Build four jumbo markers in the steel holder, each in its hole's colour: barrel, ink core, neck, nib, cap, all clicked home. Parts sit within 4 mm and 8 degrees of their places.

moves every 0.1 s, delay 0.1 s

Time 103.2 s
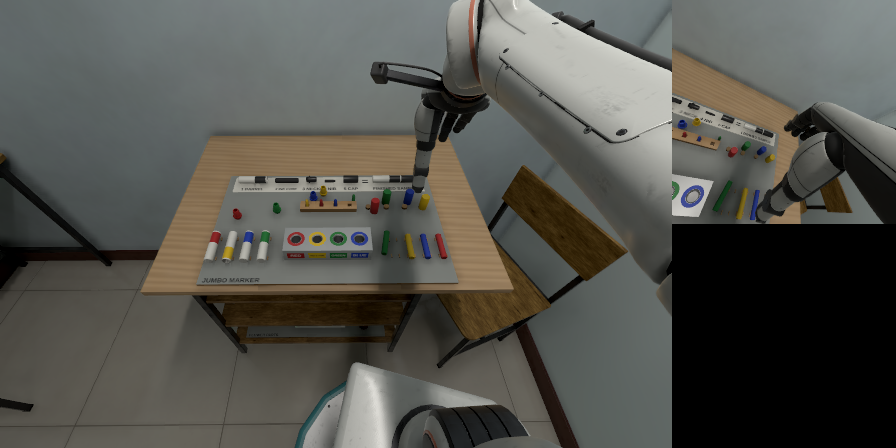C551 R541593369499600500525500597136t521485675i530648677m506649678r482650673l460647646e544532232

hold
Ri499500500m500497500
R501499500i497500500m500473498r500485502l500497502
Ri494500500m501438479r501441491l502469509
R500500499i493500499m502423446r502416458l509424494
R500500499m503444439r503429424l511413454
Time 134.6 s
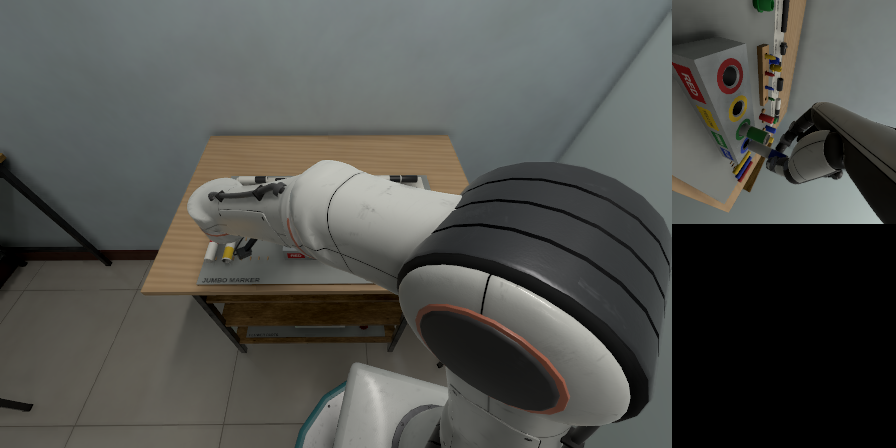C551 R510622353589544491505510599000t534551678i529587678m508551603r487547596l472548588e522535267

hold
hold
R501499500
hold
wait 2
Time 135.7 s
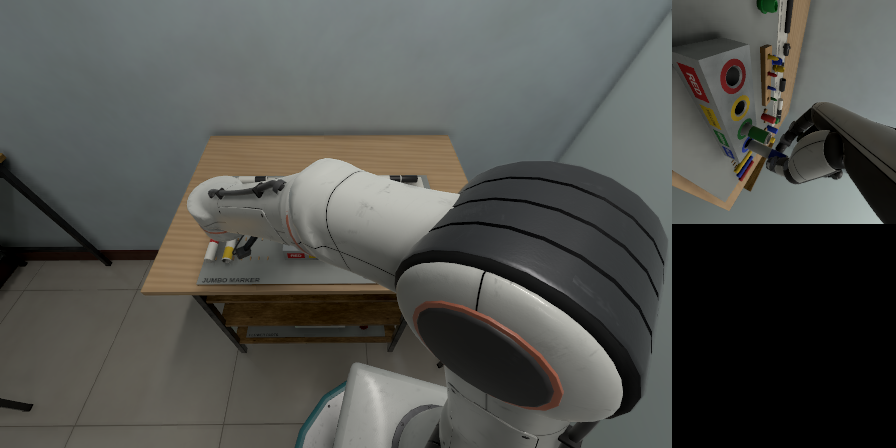C551 R512622356589544490505512599000t534551678i529587678m508551603r487547596l472548588e524535271

R500505500
hold
hold
R501499499
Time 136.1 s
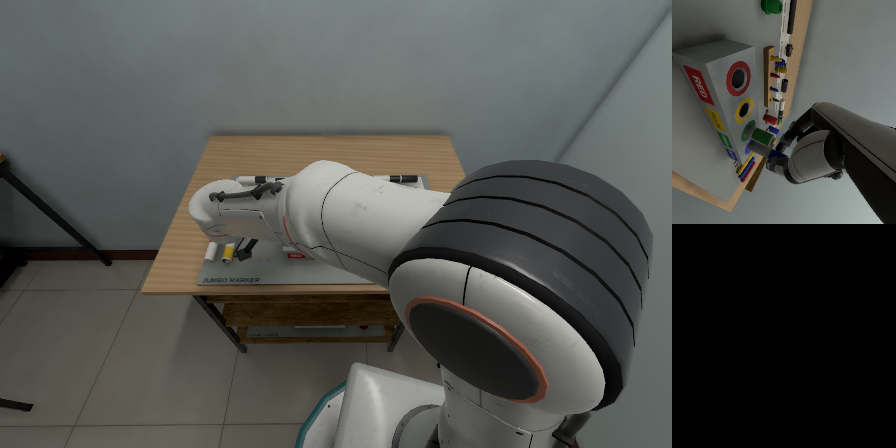C551 R512624357589544490505512599000t534551678i529587678m508551603r487547596l472548588e523535272

hold
R501500499
R502504500
R502509500501500501500
R502513500
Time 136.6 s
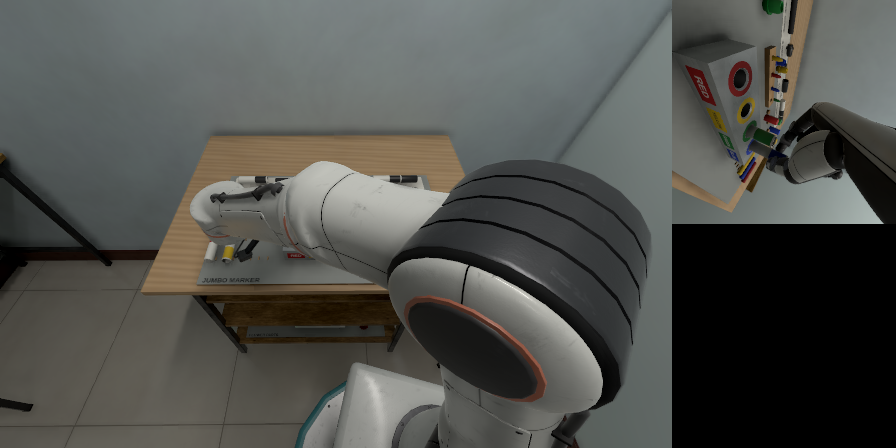C551 R510626353589544491505511599000t534551678i529587678m508551603r487547596l472548588e521536268

R501515500
R501513500
R501508500
R501504500
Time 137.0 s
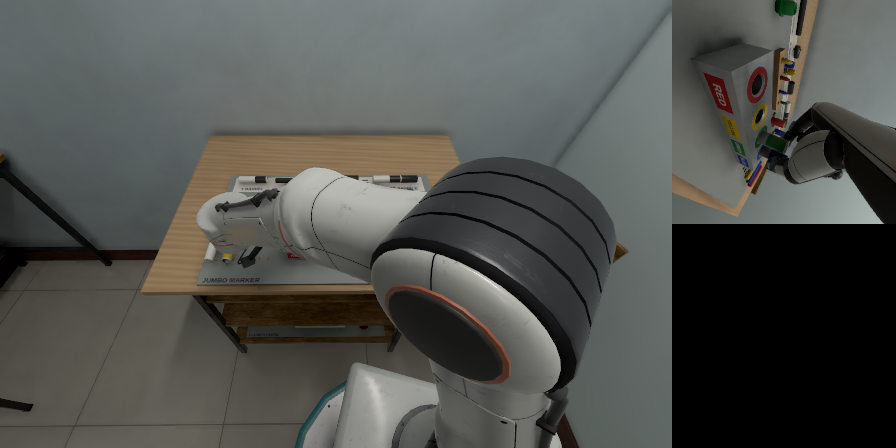C551 R512631357589544490505511599000t534551678i529587678m508551603r487547596l472548588e521536274

hold
hold
hold
Rt501490499i500506500
Rt501493498i499506500
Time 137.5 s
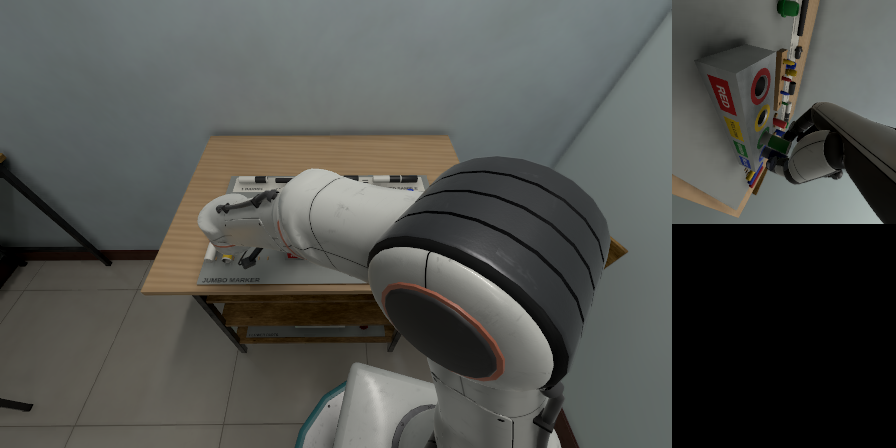C551 R512632357589545490505511599000t534551678i529587678m508551603r487547596l472548588e520536274

Rt502494498
Rt499494499i500505500
R500499499t497498501i501502500
Rt496501501i501500500
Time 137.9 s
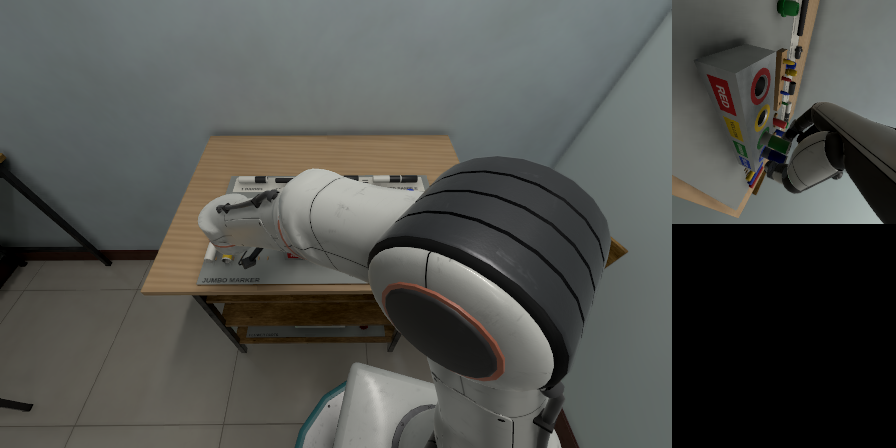C551 R512632357589545490505511599009t535542676i529594678m508551603r487547596l472548588e520536274

Rt497503501
Rt498503500
hold
hold
R501494499501501501500
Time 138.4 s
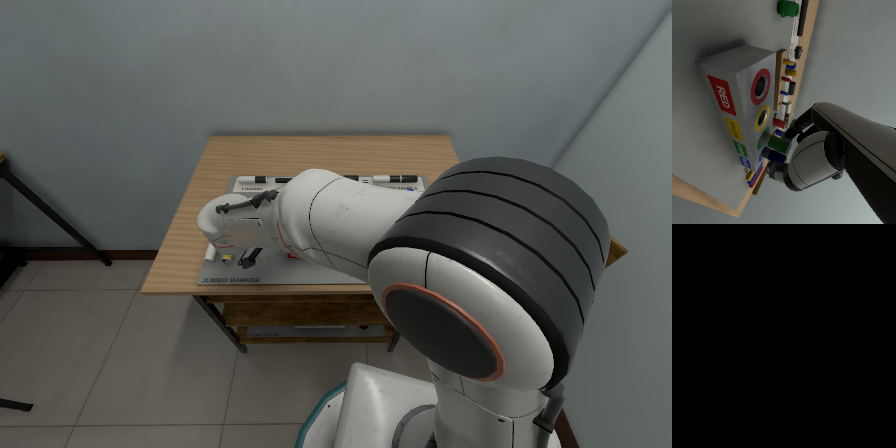C551 R512632357589545490505511599006t531545677i530593678m508551603r487547596l472548588e520536274

R501487499503503502500
R499482500505506504500
R497481500506508506500
R491480499508510508500
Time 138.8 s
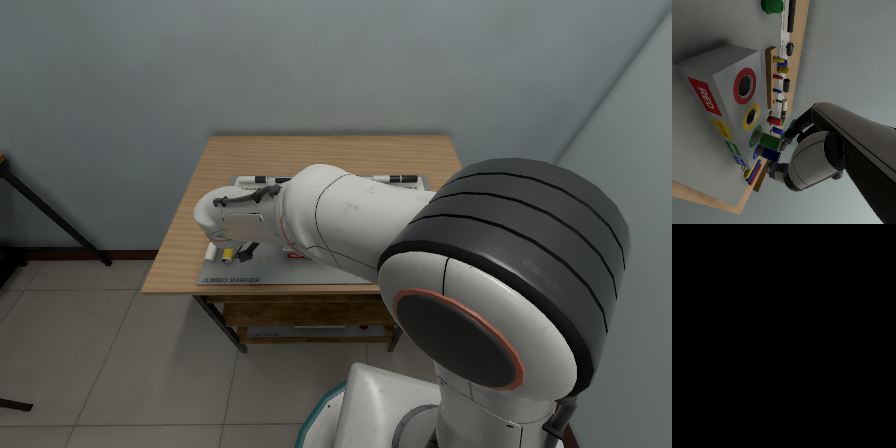C551 R509628353587548489509507599006t530545677i530593678m508551603r487547596l472548588e520536269

R485480498510511509500
R480483498510512509500
R479489498510512508500
R477493498510512508500
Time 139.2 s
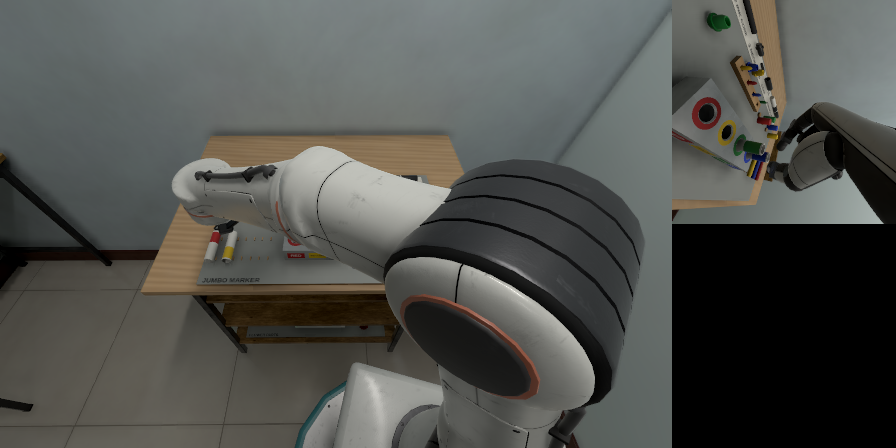C551 R504621352579560484522497597006t530545677i530593678m508551603r487547596l472548588e520536269

R476496498510512509500
R477498498510512509500
R477499497510512509500
R476501497510512510500
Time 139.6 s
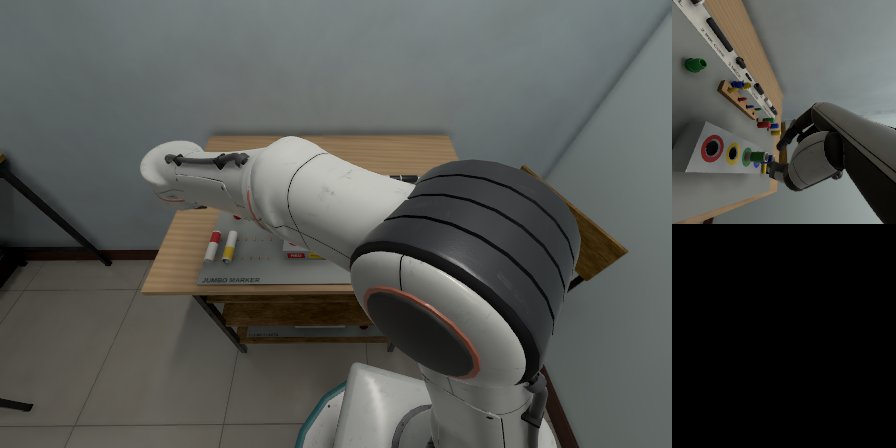C551 R495618355566572480542486590006t530545677i530593678m508551603r487547596l472548588e517538275

R477502497510511509500
R478503497509511509500
R477504496510512510500
R477505496510512510500
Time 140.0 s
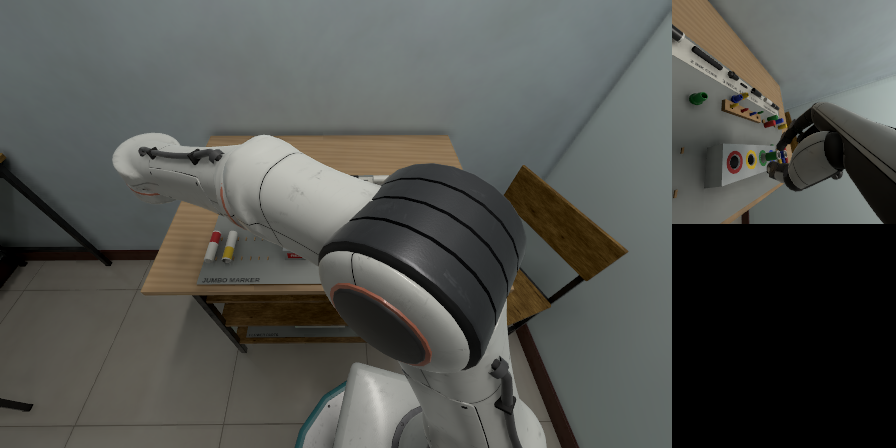C551 R482620354550585482561480576006t530545677i530593678m508551603r487547596l472548588e512540277

R477506496510512510500
R477506497509512509500
R477506496510512510500
R477507496510511510500
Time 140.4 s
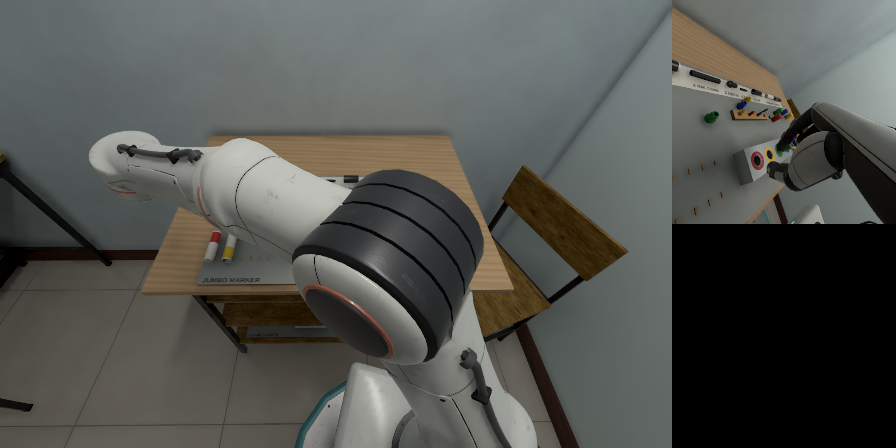C551 R470623353534593488577479560006t530545677i530593678m508551603r487547596l472548588e508543278

R478507496510511510500
R477508496510512510500
R477509496510512510500
R477509496510511510500
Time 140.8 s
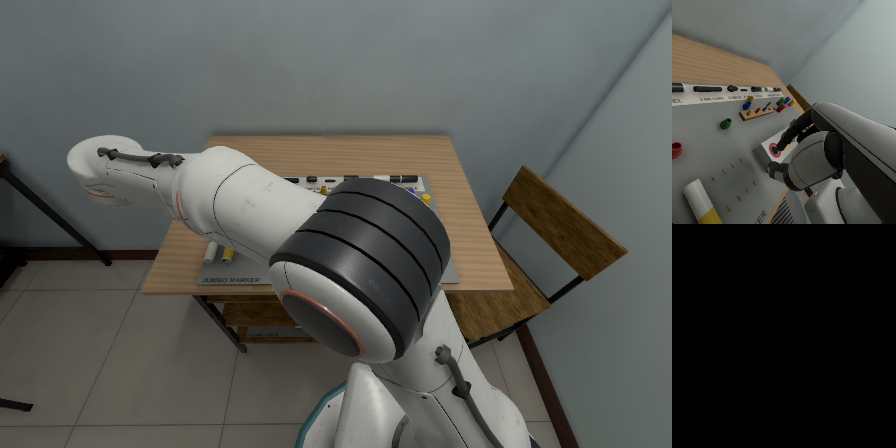C551 R459627352519598499589483542006t530545677i530593678m508551603r487547596l472548588e504545279

R477510496510511510500
R477510496510512510500
R478510496510511510500
R477511496510511510500
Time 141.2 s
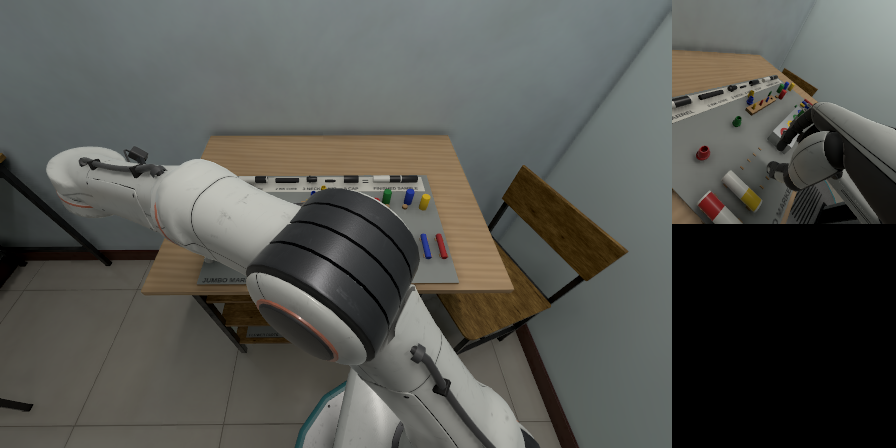C551 R447632351507599512597491523006t530545677i530593678m508551603r487547596l472548588e499548279

R478511495509511510500
R481510496508509509500
R486507498507507507500
R491506498504505505500
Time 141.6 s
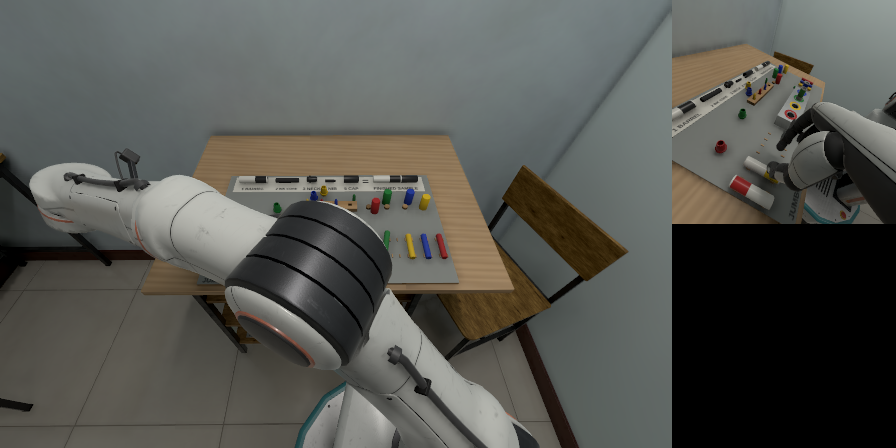C551 R437637350497596526600502506006t530545677i530593678m508551603r487547596l472548588e495550279

R494504499502503503500
R498502500
R500501500500500501500
hold
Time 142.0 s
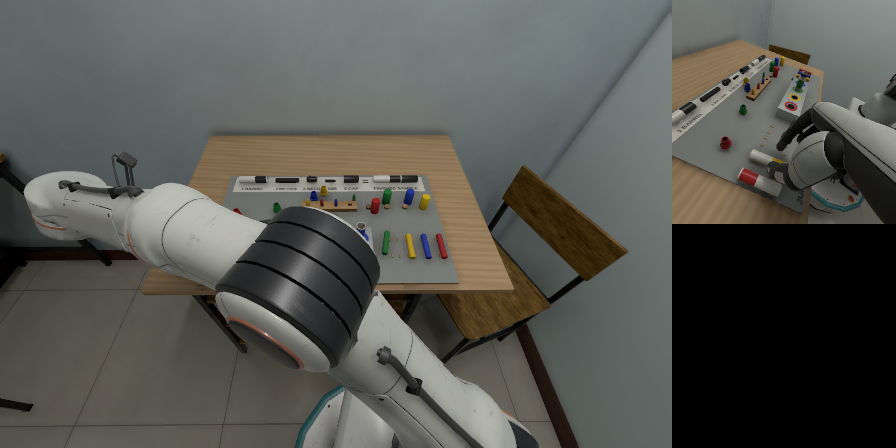C551 R434639350494595531600506500006t530545677i530593678m508551603r487547596l472548588e494552279

hold
hold
R501503498
R501507497500499501500
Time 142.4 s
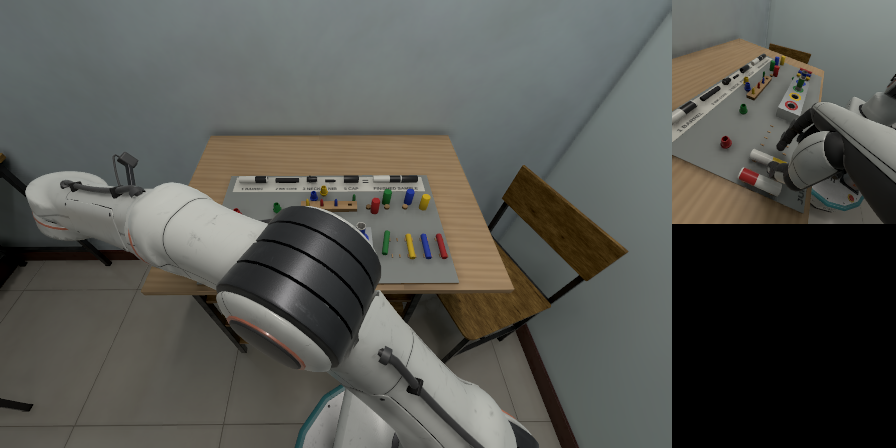C551 R434639350494595531600507500006t530545677i530593678m508551603r487547596l472548588e494552279

R501511497
R501513498
R501512499499499500500
R501509500
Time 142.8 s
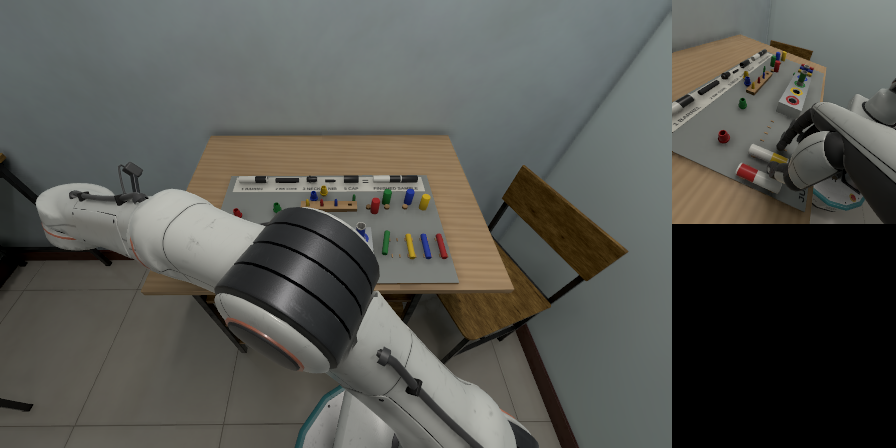C551 R433645349493595531600507501006t530545677i530593678m508551603r487547596l472548588e494552279

R501504500
hold
R501500499t499500501
Rt498500501
hold
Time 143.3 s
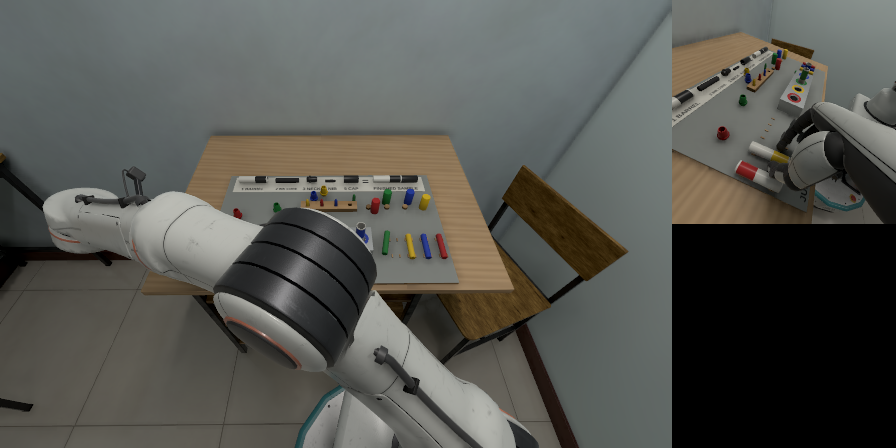C551 R434647349493595530600507502005t530546677i530593678m508551603r487547596l472548588e493552279

Rt499499500i500501500
Rt501498500
Rt501498499
Rt502497499
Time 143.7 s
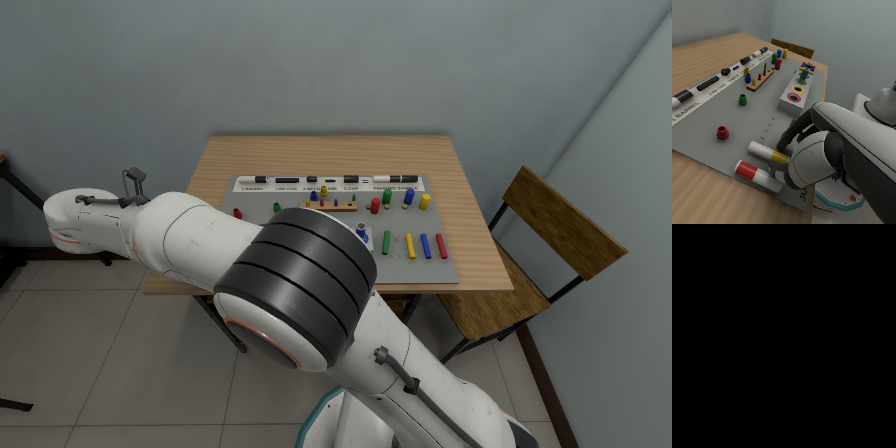C551 R434647349493595530600507502005t529546677i530593678m508551603r487547596l472548588e493552279

hold
Rt502499500
R501501500t502501500
Rt502503500
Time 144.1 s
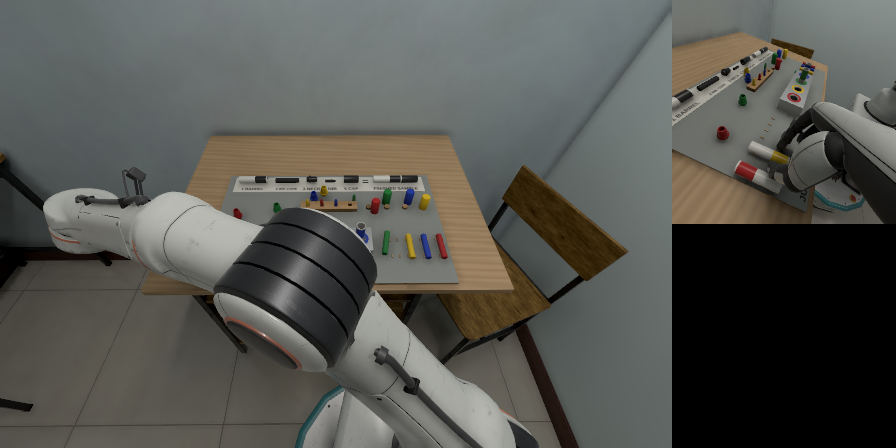C551 R434647349492595530600507502006t531545676i530594678m508551603r487547596l472548588e493552279

Rt500503501i500499500
Rt498500501i501499500
hold
hold
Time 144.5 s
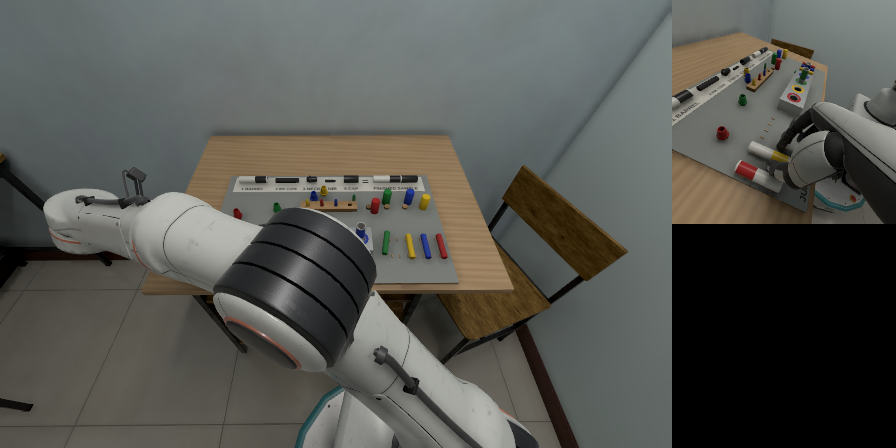C551 R434647349493595530600507502004t532547677i530593678m508551603r487547596l472548588e493552279

Rt498506500i500494500
hold
hold
Rt500505500i500497500
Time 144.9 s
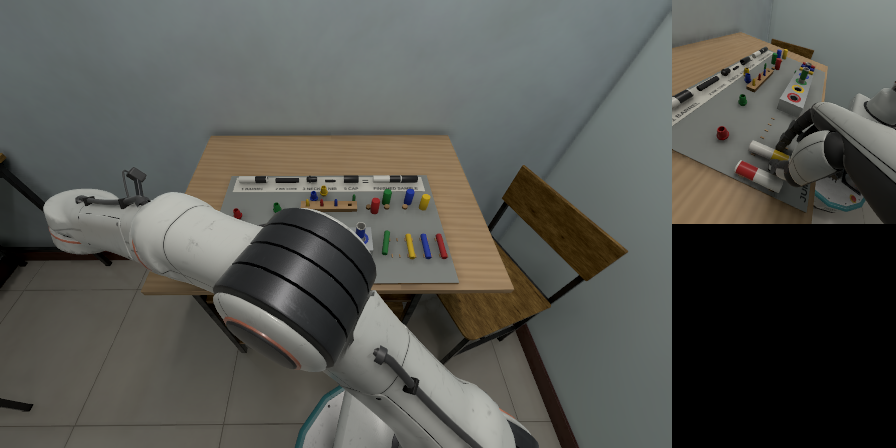C551 R434647349493595530600507502000t529550677i530590679m508551603r487547596l472548588e493552279

Rt500508499
Rt500511498
Rt500512496
Rt501508497
Rt502504498
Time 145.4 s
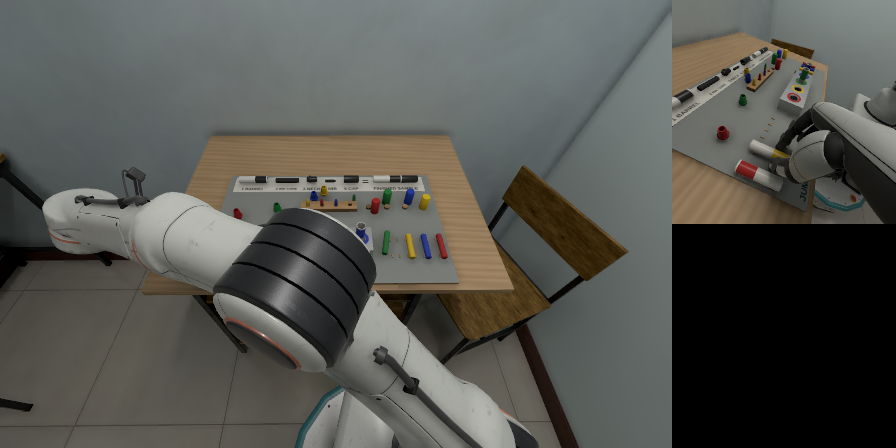C551 R433647349493595530600507502000t530553678i531590679m508551603r487547596l472548588e493552279

Rt502504498
hold
Rt502505497
Rt502507497
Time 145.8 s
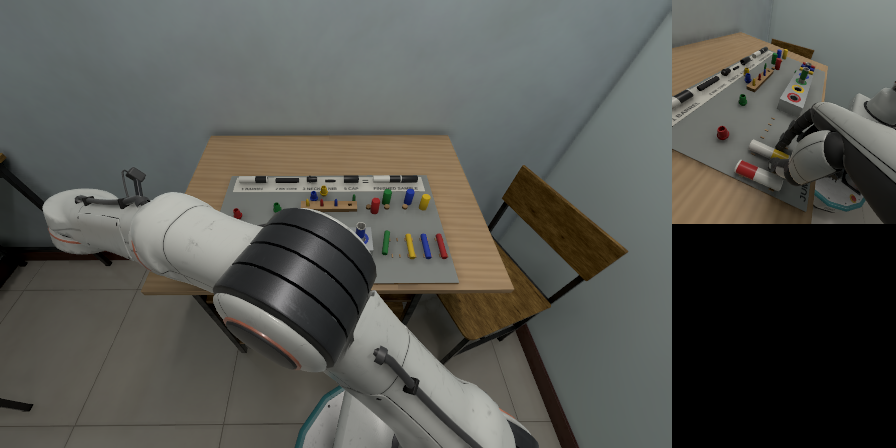C551 R433647349493595530600507502000t531552677i531590679m508551603r487547596l472548588e493552279

Rt502509497
Rt502511498
R501498500t502512498
R501494500t502512498
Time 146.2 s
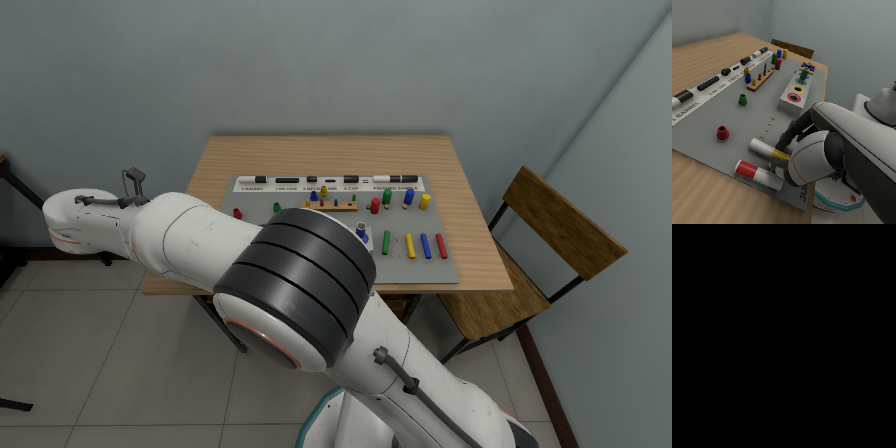C551 R433647349493595530600507502000t532553676i531590679m508551603r487547596l472548588e493552279

R504488501499498498500t501510499
R507483501496496495500t500506499
R509482502494493492500t499501500
R512485503492490490500t499497499
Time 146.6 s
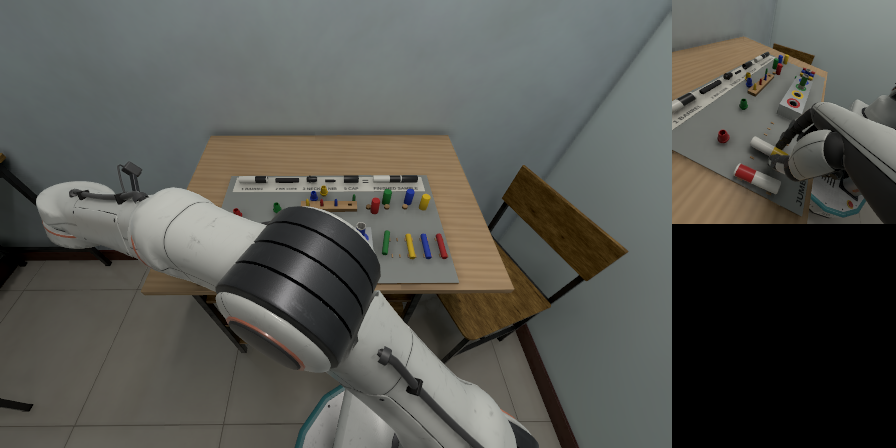C551 R435642349495596527600504505000t534557677i531594680m508551603r487547596l472548588e494552279

R513487503491489488500t498491500
R514488503491489488500t498488500
R514489503491488488500
R515490503491488488500t497506500i500498500
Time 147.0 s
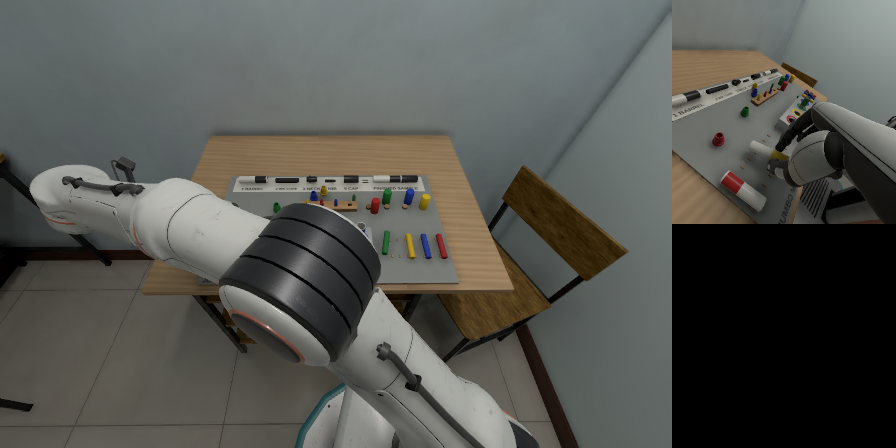C551 R441636350507599514597490522001t532547677i531588679m508551603r487547596l472548588e494552280

R515491503492489488500
R514491503492489488500
R514491502491489487500
R515491502491489487500
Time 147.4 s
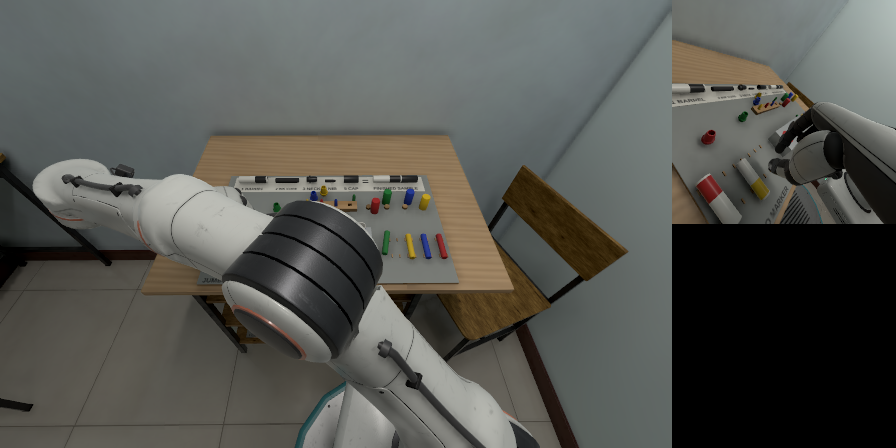C551 R448632350523597504589478541000t529552678i531586679m508551603r487547596l472548588e494552281

R515492502491489488500
R515491502491488488500
R514492502492488488500
R514492502492489488500
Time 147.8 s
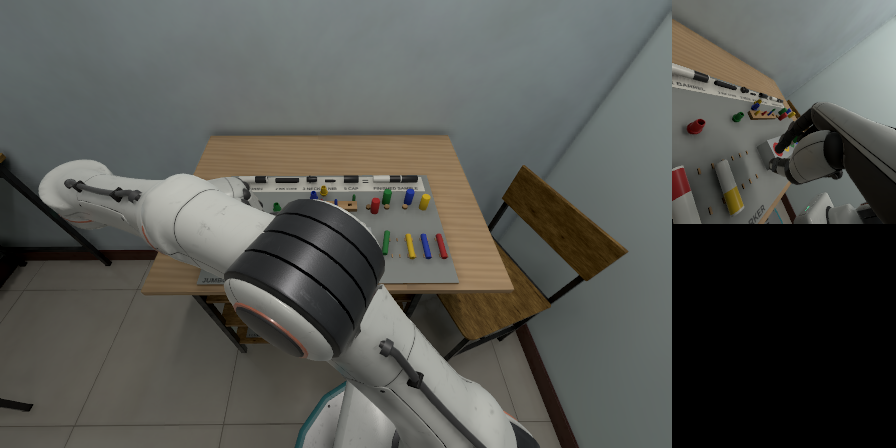C551 R455628351540591495575470559000t529553678i531586679m508551603r487547596l472548588e495552281

R515492502491489488500
R515493502491489489500
R515494501491488489500
R515494501491488488500
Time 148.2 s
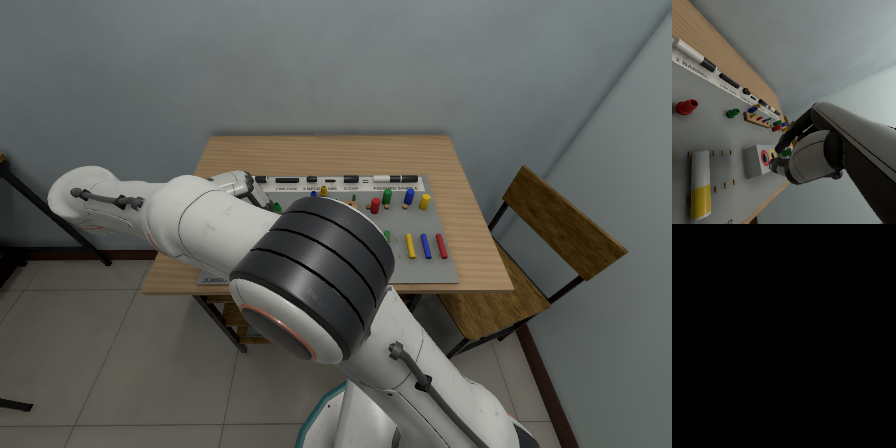C551 R462624352556582492557468575000t529553678i531586679m508551603r487547596l472548588e497550280

R515493501492489488500
R515494501492489488500
R515495501491488488500
R516496501491488489500
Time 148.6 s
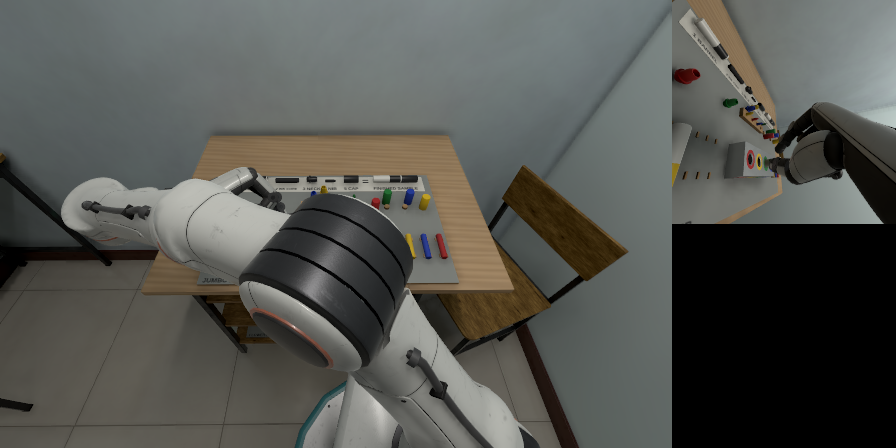C551 R469621353572569493537471588000t529553678i531586679m508551603r487547596l472548588e499547278

R516496501491489489500
R516497500491489489500
R517498500491488488500
R517499500492488488500
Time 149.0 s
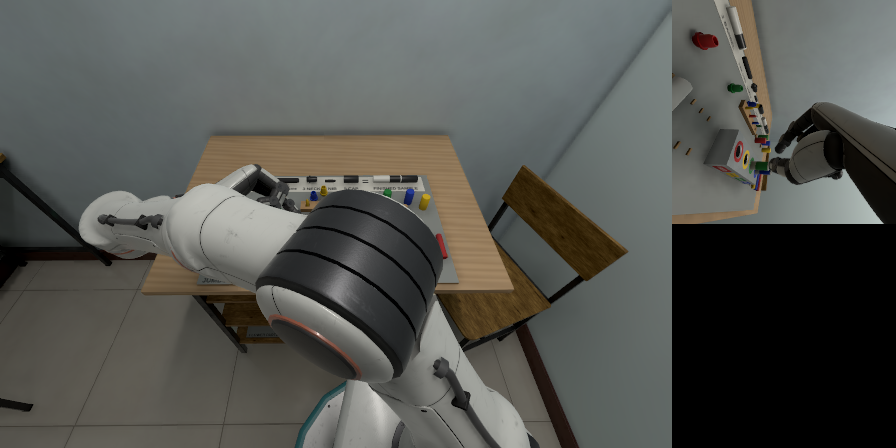C551 R476619354583555498516479597000t529553678i531586679m508551603r487547596l472548588e503544276

R517501500492489489500
R516504500491489489500
R514507500492490490500
R509509499494492492500
